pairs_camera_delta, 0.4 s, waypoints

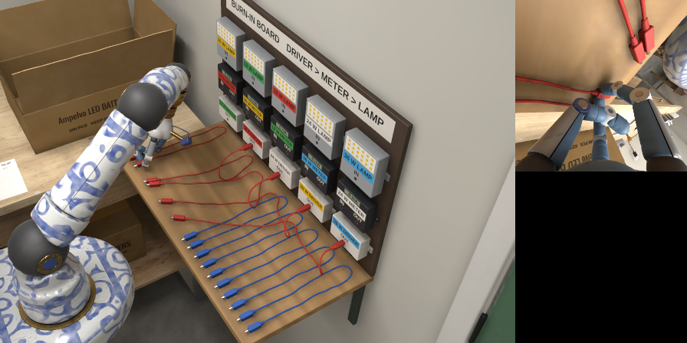R -301 -28 1546, -40 81 43, -74 -1 -67, 18, tips 0 28 99, 11 2 143, -11 3 144. Base. Camera 1053, 2 -73 -68

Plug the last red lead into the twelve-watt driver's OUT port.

position x=+15 y=-39 z=-27 rotation rx=-4.4 ry=+23.6 rz=+6.6 grip=-15 thumb thumb_x=+0 thumb_y=+0 thumb_z=+0 index index_x=-14 index_y=-2 index_z=-7 middle middle_x=+15 middle_y=-2 middle_z=-7
